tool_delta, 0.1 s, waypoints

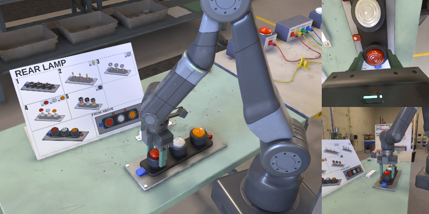R 5 786 795, 0 100 0, 55 0 -84, 59. Base. Camera 1700, 1 60 80, 100 -2 0

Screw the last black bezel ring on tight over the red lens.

R501500500500500506514 B500500500
